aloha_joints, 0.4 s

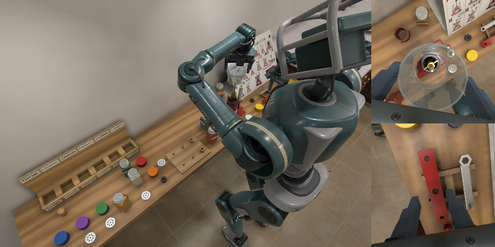R joints 61 88 -82 117 -100 72 -58, 333 -412 74, 0 0 -100, 100 -4 0, 40. L joints 106 0 -84 87 -85 85 44, 411 -126 311, 18 -18 -97, -71 -71 0, 93. Torso joints 413. Base. Camera -94 574 905, 52 -39 -76, -64 -77 -4
[1.849, 0.000, -1.475, 1.524, -1.478, 1.490, 0.767, 0.85, 1.073, 1.541, -1.429, 2.041, -1.752, 1.262, -1.004, 0.36, 0.413, 0.000, 0.000, 0.000]

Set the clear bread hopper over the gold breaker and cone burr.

[1.771, 0.007, -1.551, 1.591, -1.556, 1.416, 0.818, 0.83, 1.073, 1.541, -1.429, 2.041, -1.752, 1.262, -1.004, 0.36, 0.413, 0.000, 0.000, 0.000]
